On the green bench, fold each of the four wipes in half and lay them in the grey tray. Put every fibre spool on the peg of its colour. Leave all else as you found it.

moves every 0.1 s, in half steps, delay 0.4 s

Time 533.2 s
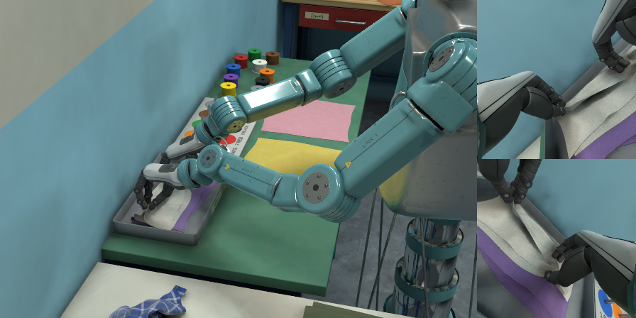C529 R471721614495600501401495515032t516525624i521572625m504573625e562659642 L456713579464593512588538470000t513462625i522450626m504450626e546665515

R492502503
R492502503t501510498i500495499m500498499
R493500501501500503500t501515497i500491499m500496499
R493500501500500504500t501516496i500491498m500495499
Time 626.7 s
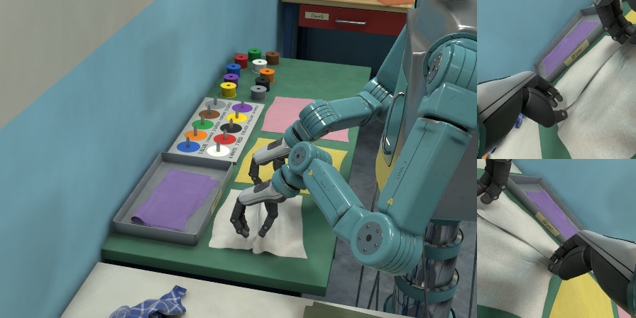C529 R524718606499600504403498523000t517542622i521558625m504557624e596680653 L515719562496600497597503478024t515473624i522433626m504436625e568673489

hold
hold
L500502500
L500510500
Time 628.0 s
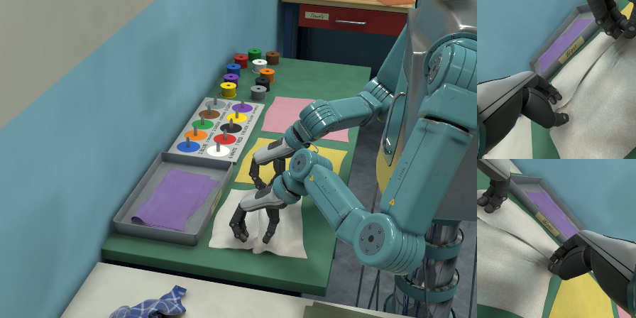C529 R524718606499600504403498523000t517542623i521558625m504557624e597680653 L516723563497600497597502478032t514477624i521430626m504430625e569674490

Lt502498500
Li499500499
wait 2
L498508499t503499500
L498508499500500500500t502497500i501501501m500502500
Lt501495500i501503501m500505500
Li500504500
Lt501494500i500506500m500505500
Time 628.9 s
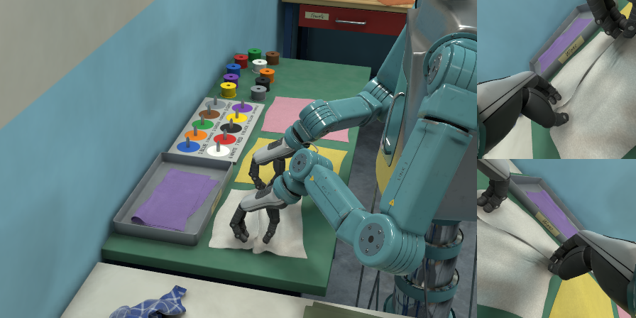C529 R524718605499600504403498523000t517542623i521558625m504557624e596680653 L516723563497600497597502478031t515476624i520430625m504430625e570674490

Lt501493500i500506500m500505500
Li500505500m500505500
Lt501492499i500507499m500505500
Lt501491499i500507499m500505500
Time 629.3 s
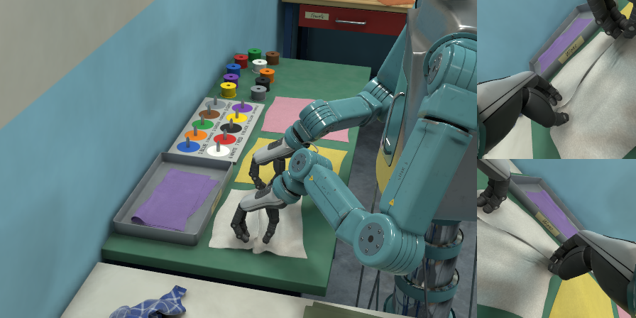C529 R524718606499600504403498523000t517542623i521558625m504557624e596680653 L516723563497600497597502478027t514476625i521433625m504434625e569674490

Lt501490499m500505500
Li500504500m500505500
Lt501489499i500504500m500505500
Lt501488499i500504500m500505500
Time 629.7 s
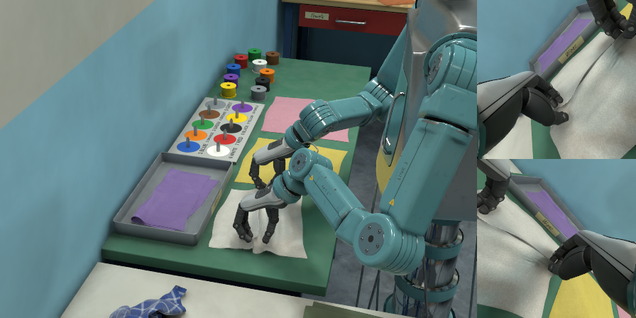C529 R524718606499600504403498523000t517542622i521558625m504557624e596680653 L516723563497600497597502478020t514475625i521440625m504441625e569674490

Lt501487499i500505500m500505500
Lt501486498i500505500m500505500
Lt502484498i500505499m500505500
Li500505499
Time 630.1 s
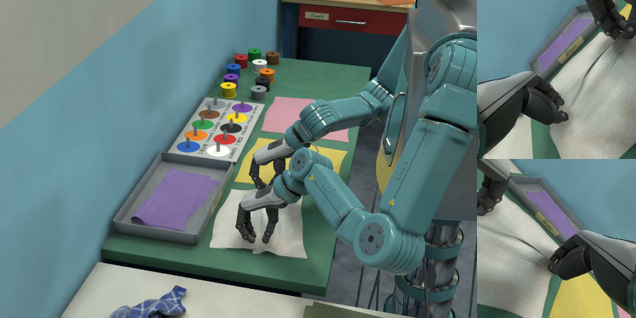C529 R524718606499600504403498523000t517542622i521558625m504557624e596680653 L517723563498600497597502478012t514474626i521445625m504447625e569674490

Lt502482495i499505498m500502498
Lt503475493i499508497m500504497
Lt503473491i499510496m500505497
hold
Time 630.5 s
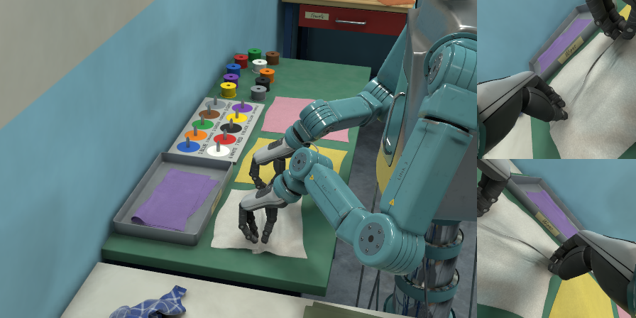C529 R524718606499600504403498523000t517542623i521558625m504557624e596680653 L517723563498600497597501477004t513471627i521451625m504453626e569674490

hold
Lt503478492
hold
hold
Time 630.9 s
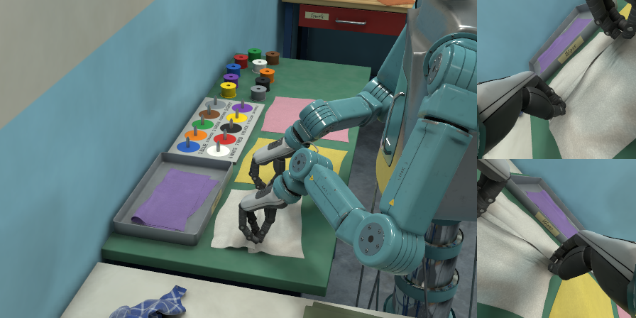C529 R524718606499600504403498523000t517542623i521558625m504557624e596680653 L517723563497600497597502478000t514462625i522455624m504455624e569674490

hold
hold
L495510497
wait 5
L495506497t503481493i497505497m501502498
L495502496t503487496i498501499m500499500
L495496496t502499499i499491501m500491501
L498488495t501509499i501484502m499485501
L496484494500500500500t501516500i501482501m499477502
R500502500 L493488492t501519500i499480500m501480500
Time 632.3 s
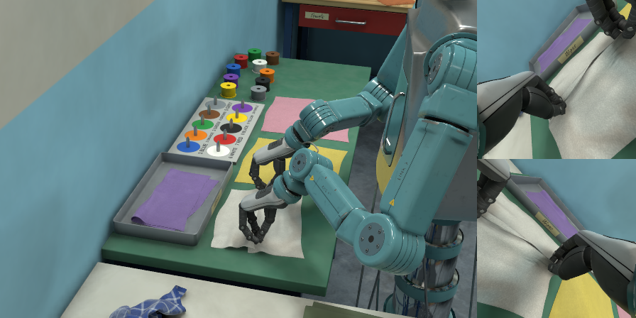C529 R524718606499600504403498523000t517542623i521558625m504557624e596680653 L516723563497600497597502478000t514461625i522454624m504454624e569674490

R500504500 L490494493t500519500i499478500m501482500
R500506500 L491500491t500516500i499481500m502479499
R500506500 L494502493t500511500i500489500m500488500
R500508500 L496504494i500494500
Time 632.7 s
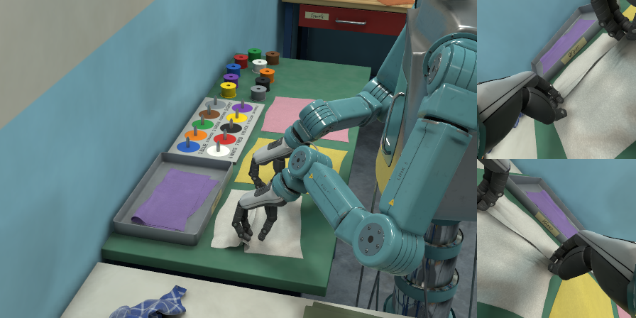C529 R524718606499600504403498523000t517542623i521558625m504557624e596680653 L516721562497600497597502478019t515471624i522437626m503435626e569674489

R500508500 Lm500501500
R500508500 L498502499
R500506500 L500504500m500502500
R500506500
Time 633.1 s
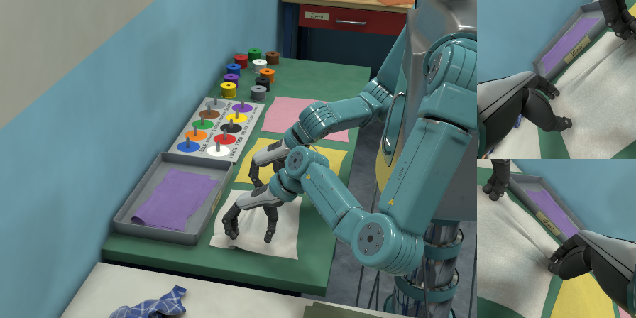C529 R524719606499600504403498523000t516542623i521558625m504557624e597680653 L514720560497600497597502478058t515489624i521416626m504415625e568673488

R500506500 L502504501i500500499
Li500501499
R500502500 Lm499502500
hold
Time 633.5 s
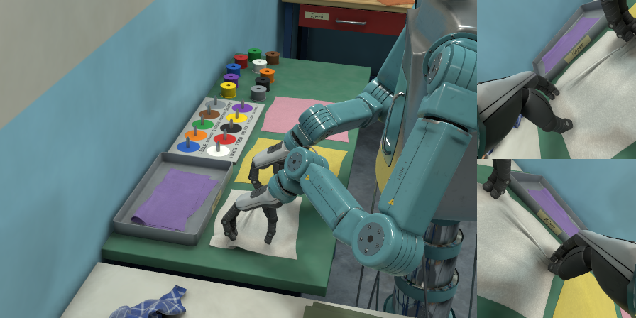C529 R524721605499600504403498523000t516542623i521558625m504557624e597681653 L514721560497600497597502478060t515490624i521415626m505416625e568673488

hold
Li500501501
L501504498
L500506500499498497500
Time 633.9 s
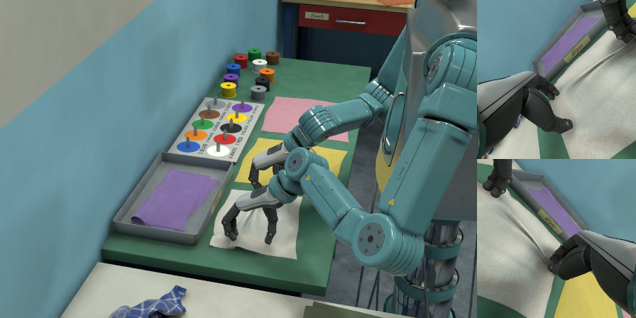C529 R524722605499600504403498523000t516542623i521558625m504557624e597681653 L514721560497600497597502478059t515490624i521416625m504416625e569673488

R499502502501500503500 L498508499
L498508499m500502501
R502500501 L500504500499500497500i500502500
Li500501500m500499500
hold
R500502500 L498500499i500499500
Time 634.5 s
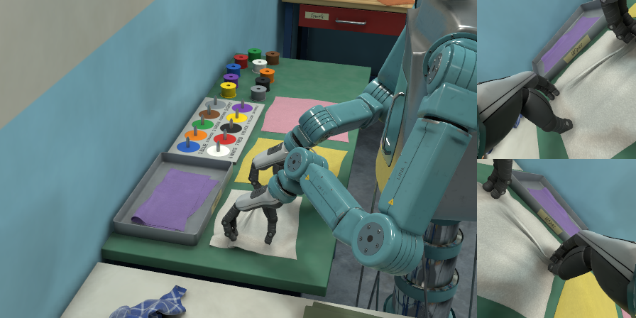C529 R523722606498600504403498523000t516542623i521558625m504557624e597681653 L514722560498600496598502478059t515490624i521416626m504417625e569673489

R500508500 L498506499
R500514500 L498512499
R500514500 L500514500
R500514500 L503516499
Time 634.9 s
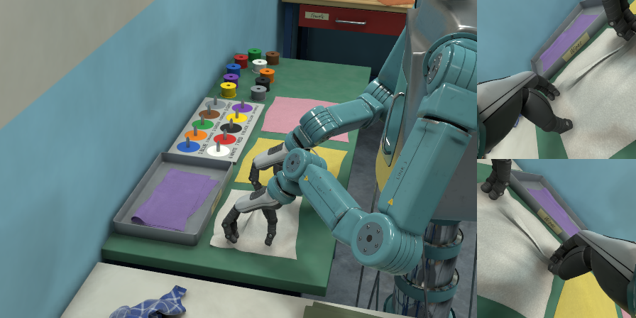C529 R524722606498600505403497523000t516542623i521558625m504557624e598681653 L514722560499600496598500478058t515490624i521417626m504417625e568673489

L503512499m501499500
R502510501 L501510498
hold
R499508502 Li500498500
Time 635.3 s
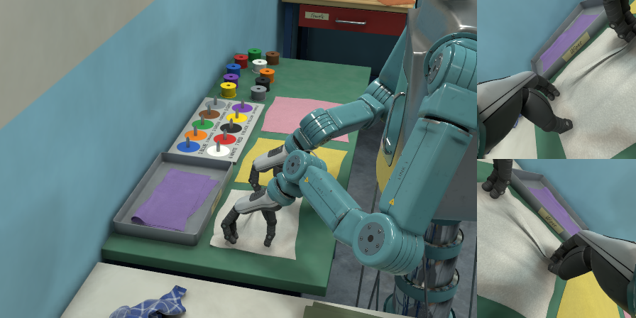C529 R524723606497600504403497523000t516543622i521558625m504557625e598681653 L513723560497600497598502478058t515490624i521418625m504417625e569673489

Lm500499501
hold
L501508498
Li501497500m500498501
hold
R502508501 L501504498
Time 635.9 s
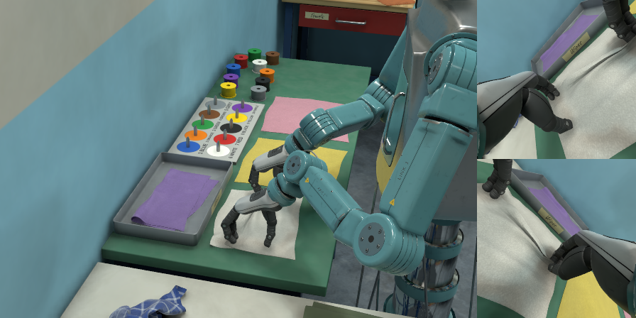C529 R523723606498600504403497523000t516543622i521558625m504557625e598681653 L513723560497600497598502478058t515490624i521417625m504417625e569673489

L500496500
L500484500
L497474501t500497500i500503501m500503500
L486474502t500495500i499506500m500506499
L472482502i499505500
L460490505t500499500i499500500m500501500
L457498506t500493500i500503500m500502500
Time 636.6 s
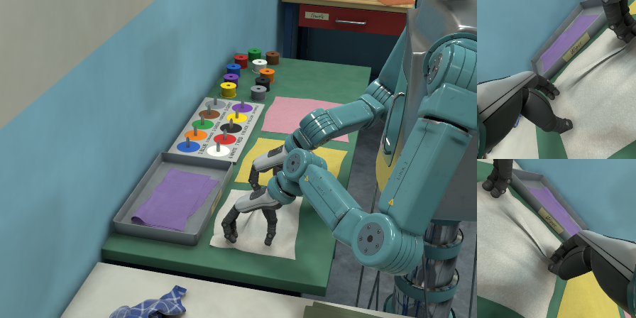C529 R523723606498600504403497523000t516543622i521558625m504557625e598681653 L514721560498600496598501478060t515490624i522415625m504415626e568673489

L462504506t500499500i500502500m500501500
L471510502t500492499i500507499m500504499
L484516501t500502500i501500500m499500500
L495518502i500499500m500499500
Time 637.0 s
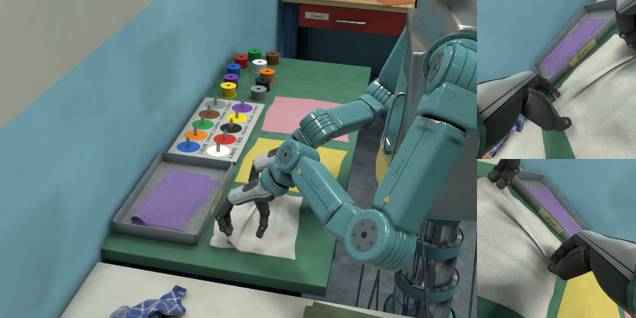C529 R523723606498600504403497523000t516543622i521558625m504557625e598681653 L509717561499600496598500478051t515486624i521420625m504421625e565672491

L499518502
L500514500i500499500
hold
hold
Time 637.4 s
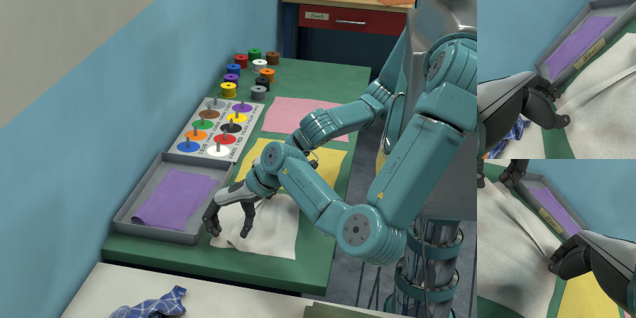C529 R523723606498600504403497523000t516543622i521558625m504557625e598681653 L502719561499600496598500478042t515481624i521424625m504423625e562672493

hold
hold
L497500501501500503500
hold
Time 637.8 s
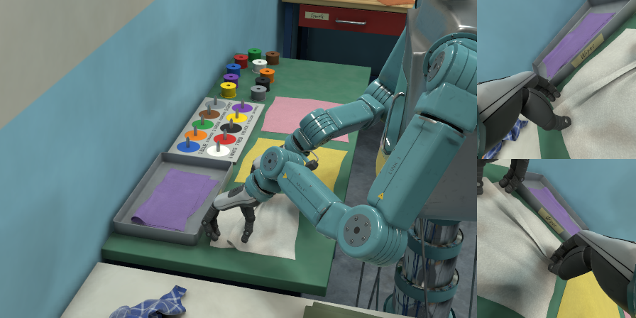C529 R523723606498600504403497523000t516543622i521558625m504557625e598681653 L502722561499600496598500478048t515484624i521422625m504421625e563672494

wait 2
L498504499
L498510499
L500514500
L500514500
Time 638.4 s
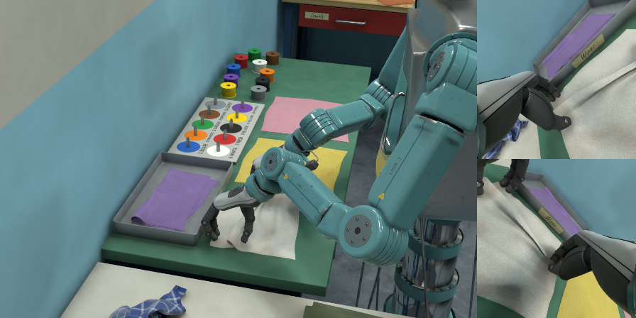C529 R523723606498600504403497523000t516543622i521558625m504557625e598681653 L502722562498600496598502478048t515484624i521422625m504421625e563672494

L500516500
L500514500
L501510498i500499500
L501508498
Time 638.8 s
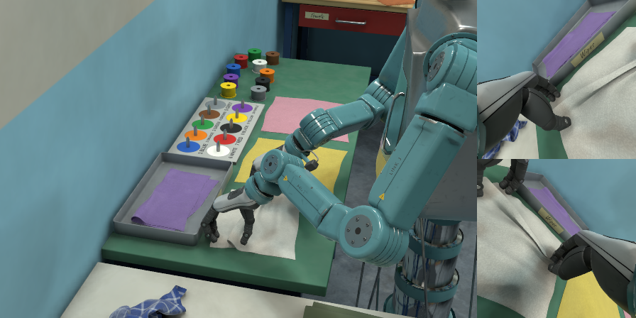C529 R524723606498600504403497523000t516543622i521558625m504557625e598681653 L502723562497600497598502478048t514485624i521422625m504421625e563673494

Lt502499500
hold
hold
Rt500509496i499491497 L503508499t503502500i500496500m500498500
R504508500t500503499i500494499m500498499 L504508497
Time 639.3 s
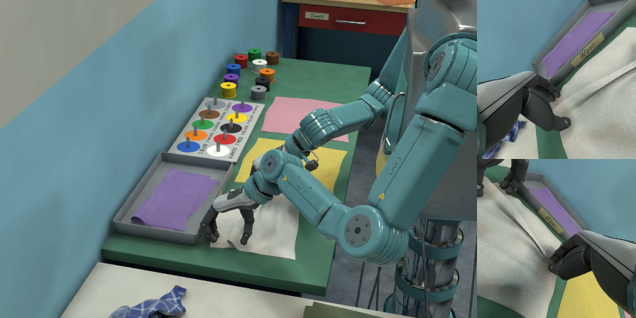C529 R524723606498600504403497523000t516543622i521558625m504557625e598681653 L502723562498600497598501478049t514485624i521422625m504421625e563673494

R506508501t499494501i500501500m500502500 L505506498t503505500i500494500m500497500
R509508500t499491502i500503501m500503501 L507506499i500494500
R510508498t499487502i500506500m500506501 L507506499t502509500i500493500m500496500
R510508498t499487502 L507508499t502510501
R510508498t499485502i500507500m500506500 L508508497t502512501i500496500m500496500
R512508499t500484502i500506500m500506500 L510508498t502513500i500499500
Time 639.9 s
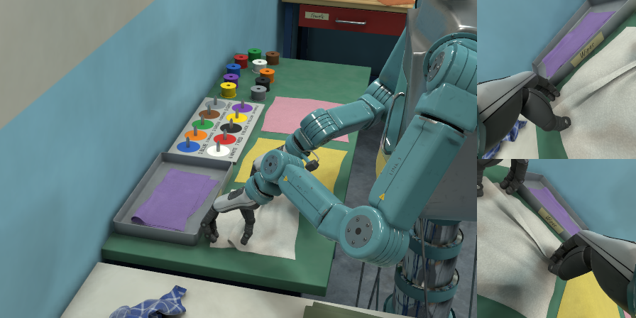C529 R524723606497600504403496523001t516541623i521558625m504557625e598681653 L502723561498600496598502478050t515485624i521419625m504419625e564673494

R512508499500498496500t500482502i500507500m501507500 L512508497t502515500i500499500m500496500
R512508499t500481502i500503500m500504500 L512510497t502515499
R512508499501500498500t500479501i500503500m500504500 L510510498t501516499i500498500m500496500
R512508497t500481501 L510510498
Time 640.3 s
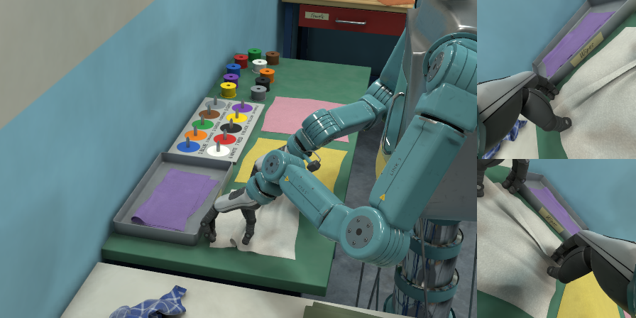C529 R525723605497600504403496523013t515535623i521564625m504563625e599681653 L502723561497600497598502478058t515487624i521412625m504415625e564673493

R514508498t500480500i500504500m500504500 L512508497t501515498i500497500m500496500
R514510498t500482501 L512508497t501513498
R512508497t500482500i500504500m500504500 L510508498t501512498i500496500m500497500
R512508497 L510508498m500498500
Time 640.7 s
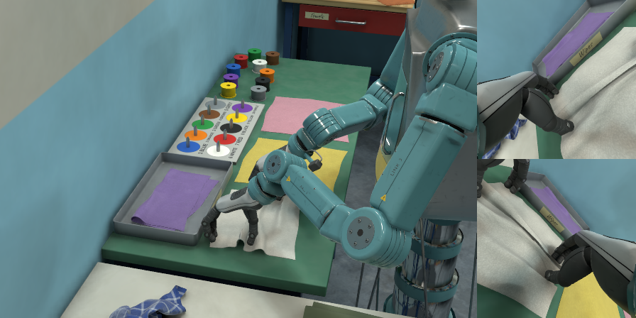C529 R526723605498600504403497522029t515526623i521570625m504570625e600681653 L503723561497600497598502478069t516495625i521411625m504411625e565673493

R512510497t501483500i500504500m500505500 L510506498t500506499i500495501m500496501
R512510497t501489500i500500501m501500500 L508506497t499503499i500496500
R514508498t501489500m500499500 L508508497t499503499i500495499m500496500
R514508498t500495500i500501500m500501500 L508508497t499501500i500496499m500496500
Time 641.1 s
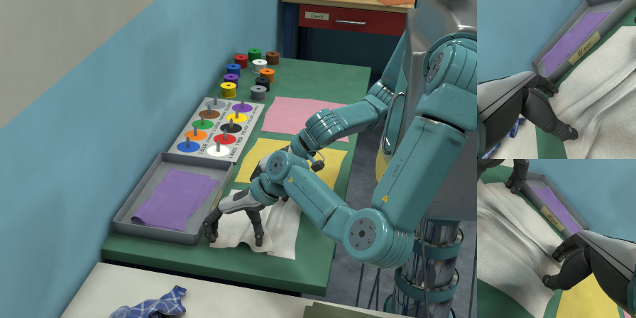C529 R527723605498600504403497523043t515516624i521574625m504574625e600682653 L505723561497600497598502478086t517508623i521407625m504406625e565673493

R512508497t500499500i500507499m500507500 L508508497t499502500i500494499m500494500
R511508496501500498500t500500501i500508499m500508500 L508508497t499502500i500498500
R510508498t500496501i500507500m500507500 L508508497t499504499i500499501m501493500
R510508498t500493501i500505500m500505500 L508508497
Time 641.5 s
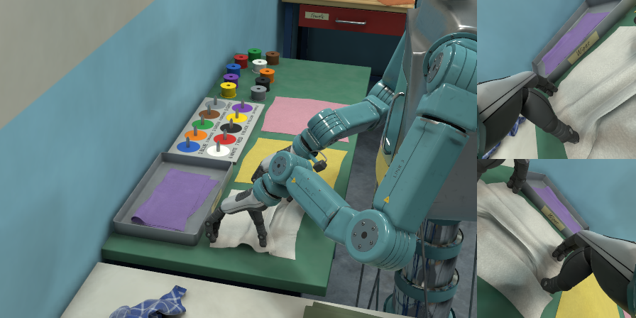C529 R529723605499600504403498523051t515510624i521576626m504576625e601682653 L506723561497600497598502478094t516511623i521402625m504402625e566673492

R512508499t500491500 L508508497t499506498i500499500m501493500
R512508499t500486500i500504500m500504500 L508508497t499505498
R512508499i500502500m500502500 L508508497t499506497i500497499m500492499
R512508497t500481499i500504500m500504500 L507508499i500498499
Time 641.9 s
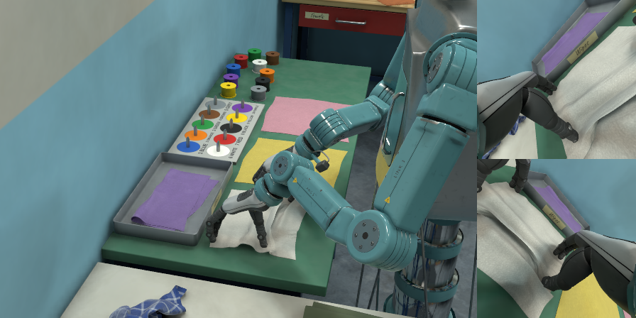C529 R530723604500600504403499523054t515514624i521583625m504584625e602682653 L507723561497600497598502478096t516509624i521397625m504398625e567673492

Rt500482498 L505506498
Rt501483498
Rt501487498 Lt501499500
Rt501491499m500501500 Lt501497501m501498500
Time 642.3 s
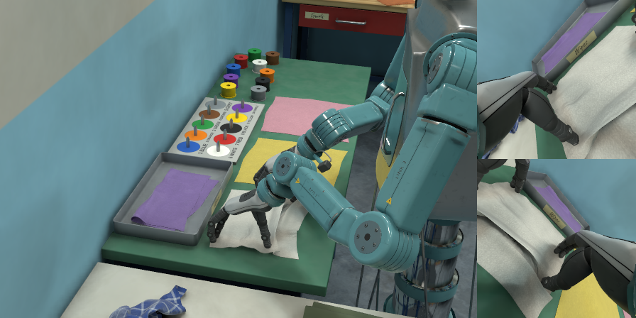C529 R531723604499600504403498523062t515511625i521588625m504588625e603682653 L508724560497600497598502478096t515513622i521396625m504393625e568674491

Lt501495502
Rt501495499 Lt501494502m501499500
Ri500498500m500500501 Lt501492503m501500500
Rt500506501i500495500m500498500 Lt501492502m500501500
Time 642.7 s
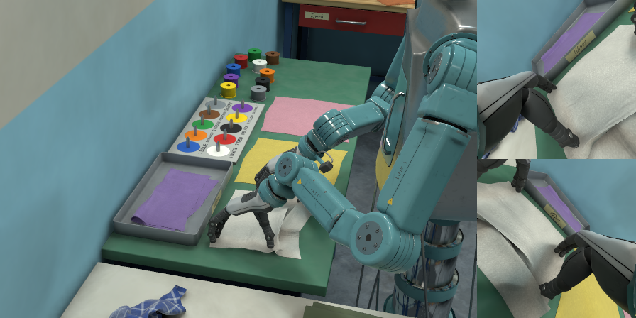C529 R532723604500600504403499523077t515498624i521591625m504590625e603682653 L509724560497600497598502478096t515516621i521394624m504391625e568674491

Rt500512502i500492501m500496500 Lt501489503i500503501m500505500
R504504500t500514501i500493500m500495499 L498502499i500501501m500504501
R502498501t500510501i500497500m500497500 L498496499t501488503i500503501m500506501
R499492502t500507500m500498500 L497490501t501491502m500506501
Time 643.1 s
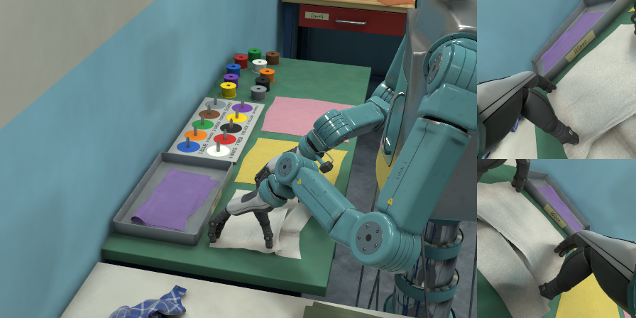C529 R532723604499600505403498523078t515497624i521589625m504591625e603682653 L509724560497600496598502478096t515512623i521394624m504390625e568674491

R499484502i500499500m500498500 L496482500500500500500t500496501i500504501m500503500
R503478499t500497499i500506500m500503500 L500478500t499503500m500503500
R504478497m500503500 L503476499t499502499i500503500
R506482496t500495500i500507500m500505501 L507480499t499502499i500501500m499500500
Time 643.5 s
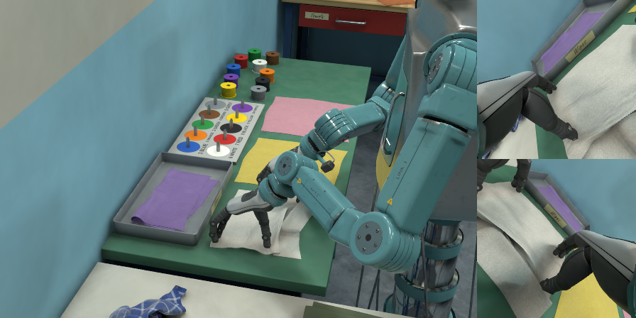C529 R533723604500600505403499523062t515507625i521582625m504586625e604682653 L509723560498600496598501478094t516505625i521397625m504395625e568674491

R508486497t500498500i500502500m500501500 L512484499t500496501i500503501m500501500
R511492496t500498500i500502500m500501500 L520490496t500498500i500504500m500504500
R511496494498498499500i500501500 L524494496t500497500m500507500
R514498493 L527498495t500499499i500502499m500505500
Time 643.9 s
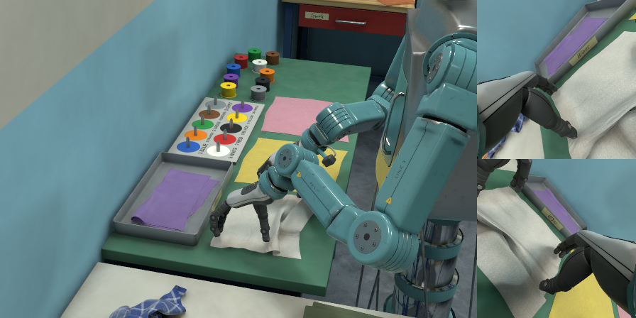C529 R533718603500600505403498523067t515506624i521588625m504588625e603682653 L509718560498600496598501478089t515504625i521401625m504399625e567673490

R514498493t500501500 L527500495t500497499i500505500m500506500
R514498493i500499500 L527500495t500492500m500505500
R514498493i500498500m500499500 L529498496499502497500t500495500i500507500m500506500
R514500493t500504500 L529498496t500496500i500504500m500505500
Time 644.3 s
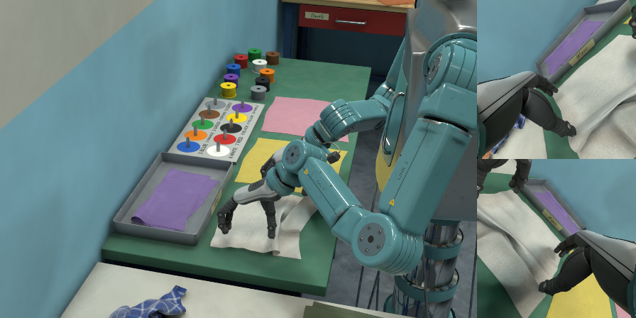C529 R535717602500600504402499522071t515504624i521590625m504590625e604682652 L513716559498600497598502478082t515501625i521405626m504404625e568673489

R514500493t500501500 L527498495t500495500i500505500m500506500
R514500493m500499500 L525500494t500497500i500504500m500505500
R511498494 L522500495t500497500i500504500m500505500
R508498497 L517498497t500497500i500504500m500505500e504496491
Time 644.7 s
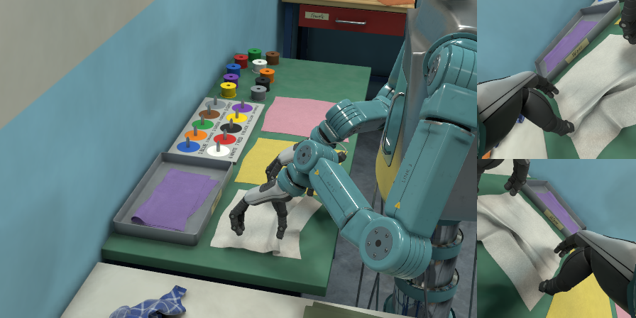C529 R539716601500600504402499522070t515504624i521589625m504589625e606683652 L519716558499600496597500477069t515495625i521412626m504410625e572673487

R505500498 L512500499t500497500i500505500m500505500
L507500499t500496500
Lt500496500i500503500m500502500
R501500498 L500500500t499500500i500501500
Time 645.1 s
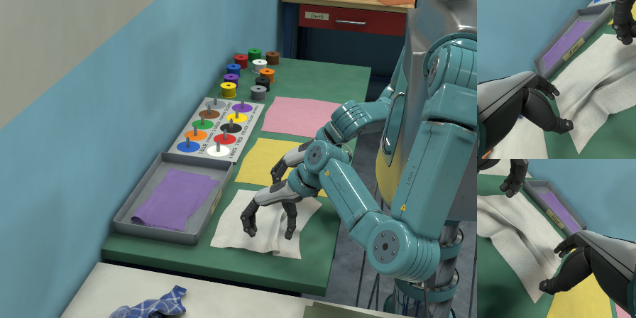C529 R541716600500600504402499522068t515506624i521588625m504588625e608683651 L524716557499600496597500477060t515491625i521416626m504417625e574673485

Lt500495499i500505499m500503499
Lt500499500i500501500m500501500
Lt500499500i500499500
R499504502 L501504498t500502500i500496500m500497500
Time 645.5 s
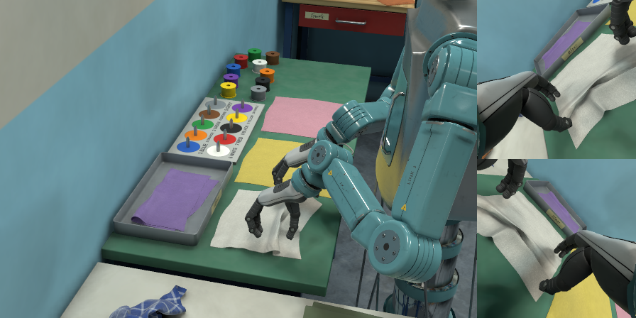C529 R542716600500600504402499522068t515506624i521588625m504588625e608683651 L526716557499600496597500477051t515487625i521421626m504421625e575673484

R499510502 L504512495t500501500m500498500
R499516502501500498500t500499500i500501500m500501500 L507518494t500502500i500498500m500497500
R499518502e496500505 L509518495501500503500
R497518501t500498500m500502500 L509518495t500502500i500498500m500498500
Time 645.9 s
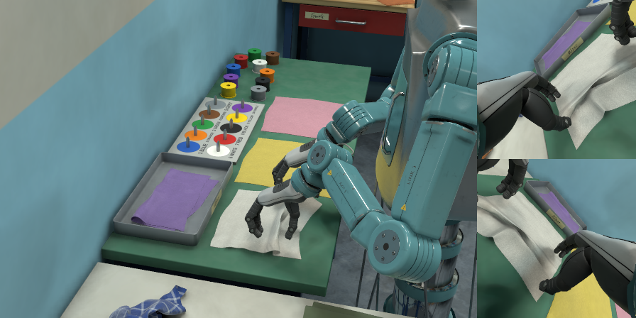C529 R542716600500600504402499522068t515506624i521588625m504588625e608683651 L525716557499600496597500477048t515485624i521422625m504422625e575673484

R497518501i500501500m500501500 L510520494t500502500
R497514501 L506516496m500499500
R499508502
L500502500
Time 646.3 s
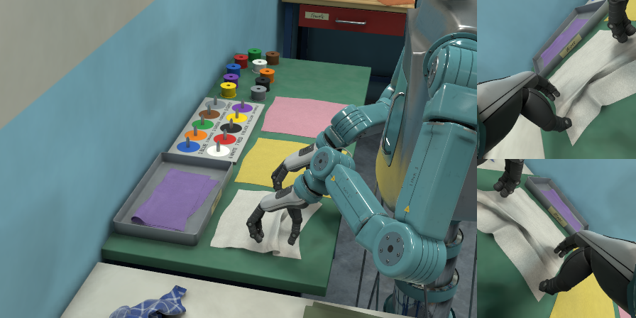C529 R542719600501600504402500522069t515505624i521589626m504589625e608683652 L527719556498600496597501477053t515487624i521420625m504419625e577673483

hold
hold
R500502500 L500502500
R500508500 L500508500
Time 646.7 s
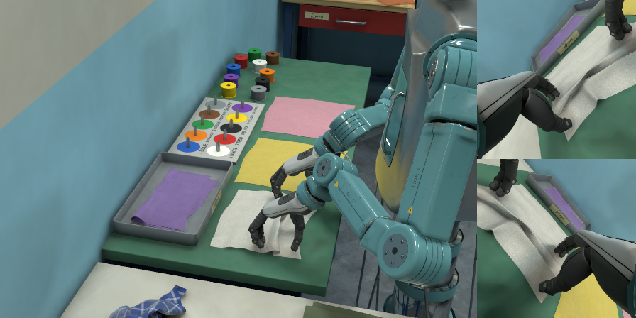C529 R541722600501600504402500522071t515504624i521590626m504590625e608683652 L528722555498600496597501477056t515489624i521418625m504418625e578673482

R500514500 L500514500
R500514500 L500514500
R502512501 L501512498500498500500
hold
R502510501m500501500 L501510498
Li500499500
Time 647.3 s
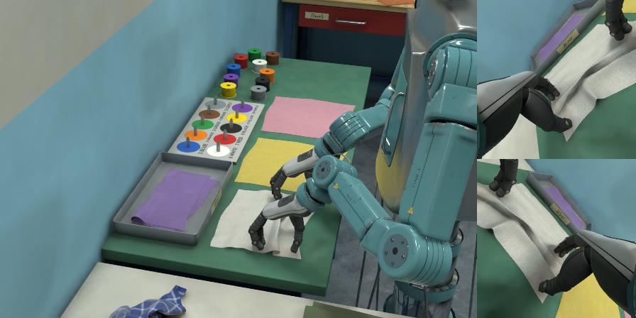C529 R541723600500600504402499522071t515504624i521590626m504590625e609683652 L528723555498600497597501477056t515489624i521418625m504418625e579673482

Rt501500500 Lt502500500
Lm500499500
hold
R502508501t502499501i500502500m500503501 L501508498t502502501i501496501m500496501
R504508500502498501500t502498501i500503500m500504501 L504506497t503503501i501495501
R506506501502496501500t502496500i500505499m500506500 L506506496t503506501i501493500m500493500
R510508502500496500500t502495500i500503500m500506500 L508508497t503508501i500493500m500494500
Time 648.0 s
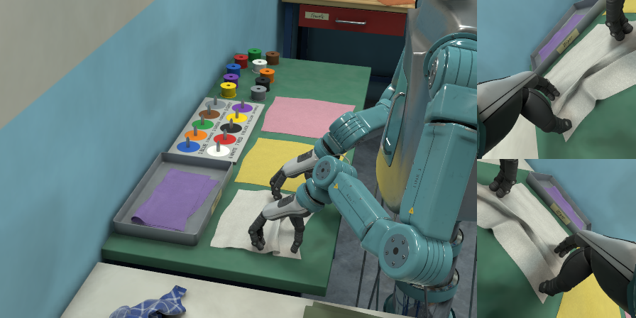C529 R541723600500600504402500522071t514503624i521590625m504590625e608683652 L528723555498600497598501478056t514489624i521418625m504418625e579673482

R510508502500496500500t501492499i500503500m500504500 L510508498500500500500t502510500m500495500
R513506501500494500500t501490499m500501500 L512508497t502514500
R513506501t500486498i500502500m500501499 L514508498t502517499i500498500m500498500
R511506501502496501500t499487498m500501500 L515508496t502519498i500497500m500497500
R508506502502496501500t499489498i500503500m500502500 L513508495t502520497i500496500m500495500
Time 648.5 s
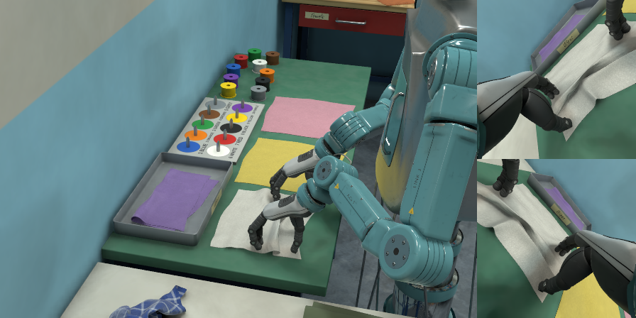C529 R541723600500600504402499520075t516505625i521594625m504595625e609683653 L528723555497600497598502478062t515488625i522411626m504411626e579673482

R508504502502494501500t499492498 L512506497t502517497i500496500
R510506502t499493498i500503500m500503500 L510506498t501515497i500495500m500495500
R508506502501496498500t499498500 L510506498m500496500
R508504502499496497500t499502501i500503500m500502500 L508506497t500506498i499494499m500494499
